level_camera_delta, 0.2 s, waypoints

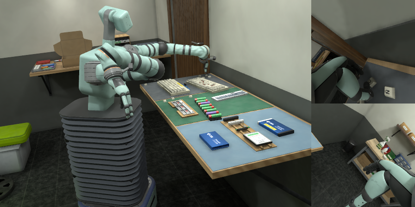R -135 361 934, 0 100 0, 38 0 -93, 81, tips 13 -10 103, 18 89 104, 3 90 105. L 320 567 2098, 0 100 0, -19 0 -98, 12, tips 14 -22 90, 14 -57 91, 5 -37 62. Base. Camera 1413, -3 35 94, 100 9 0

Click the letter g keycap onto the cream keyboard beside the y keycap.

R500500500500500500500t500500500 L500522500500502500496t500498500i500505500m500500500 B500500499
